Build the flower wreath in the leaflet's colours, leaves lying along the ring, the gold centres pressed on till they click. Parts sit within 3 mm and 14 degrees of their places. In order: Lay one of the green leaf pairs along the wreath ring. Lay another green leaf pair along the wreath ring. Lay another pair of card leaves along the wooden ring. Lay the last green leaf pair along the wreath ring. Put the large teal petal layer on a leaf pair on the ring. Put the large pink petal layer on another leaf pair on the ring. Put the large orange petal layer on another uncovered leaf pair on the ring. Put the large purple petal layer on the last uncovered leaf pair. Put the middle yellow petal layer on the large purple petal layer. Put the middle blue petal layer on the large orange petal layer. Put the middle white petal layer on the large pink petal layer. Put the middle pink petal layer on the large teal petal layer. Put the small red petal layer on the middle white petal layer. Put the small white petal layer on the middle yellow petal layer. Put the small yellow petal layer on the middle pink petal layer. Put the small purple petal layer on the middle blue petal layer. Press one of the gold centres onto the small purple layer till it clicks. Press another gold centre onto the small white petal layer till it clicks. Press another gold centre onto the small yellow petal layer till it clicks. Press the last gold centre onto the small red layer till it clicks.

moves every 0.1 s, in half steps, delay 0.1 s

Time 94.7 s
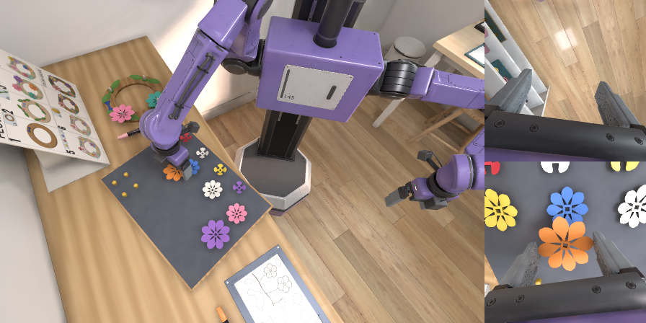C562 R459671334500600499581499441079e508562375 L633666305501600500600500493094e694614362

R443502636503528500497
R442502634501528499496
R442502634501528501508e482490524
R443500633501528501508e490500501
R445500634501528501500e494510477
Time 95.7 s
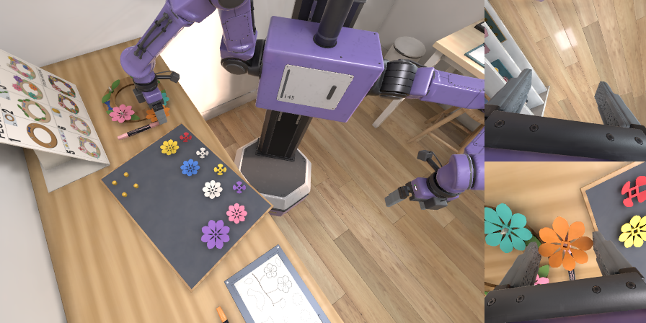C562 R436671389500600498551498414077e498559382 L633666305500600500600500493094e694614362

R440500636504528501500e422516510
R442500637503528503500e419518518
R440498636503528503500e415518528
R442500637501528501500e411526527
R442500634503528500500e411532530
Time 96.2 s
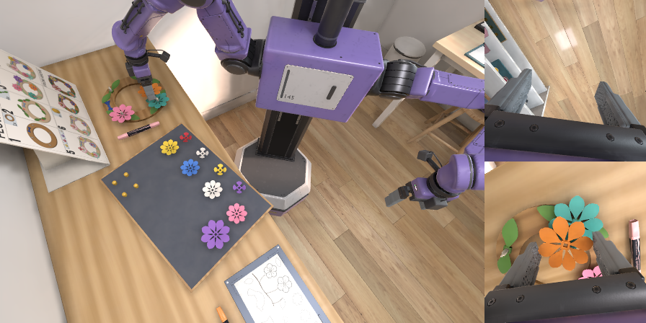C562 R424671417500600499532499405077e482562386 L633665305500600500600500493094e694614362

R446504627503526500500e414538530
R456508603503520500500e425540521
R467512578501516501500e441534517
R480510545e465522510
Re483510506
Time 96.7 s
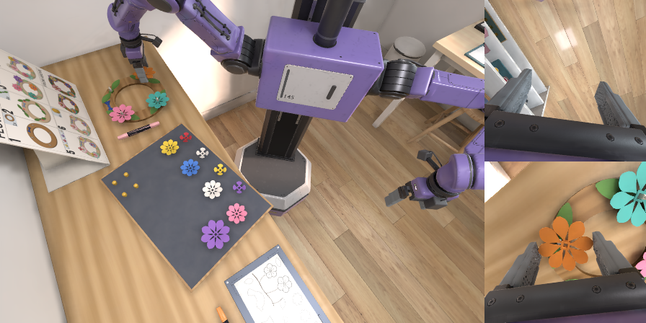C562 R414673438501600499517499401077e465569392 L633665305501600500600500493094e694614362

R496502507
hold
hold
hold
R494504500
R490508501
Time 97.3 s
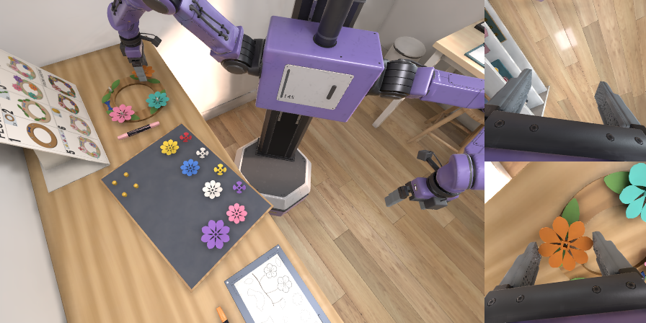C562 R413674440500600499516499401077e462570392 L633665305501600500600499493094e694614362

R490514501
R494518500
R497518500
R499518499
R500522500
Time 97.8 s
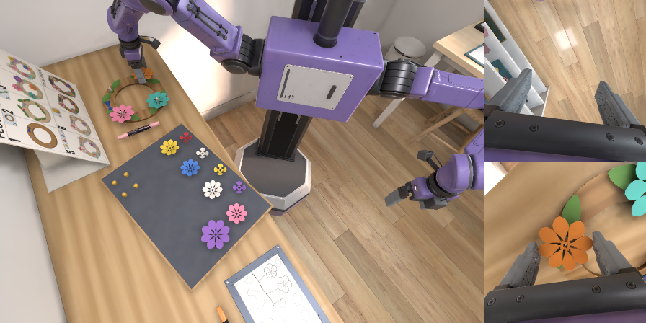C562 R412677440500600499516499401077e461571393 L633665305501600500600499493094e694614362

R501528499
R503526500
R500516500500500500508
R500504500501500501508
R500500500501500501508
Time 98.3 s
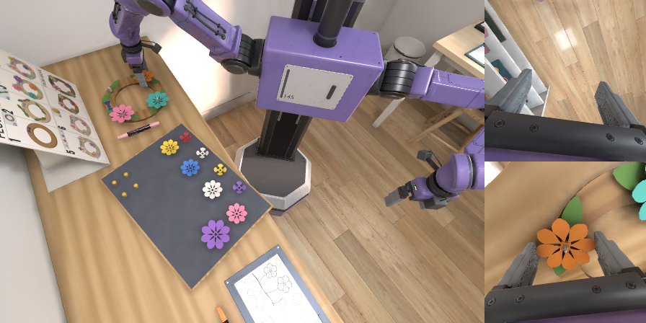C562 R412681440500600499516499401082e459573394 L633665305501600500600499493094e694614362

R500498500500500500508
R500500500500500500508
R500500500500500500508
hold
R500500500500500500508
hold
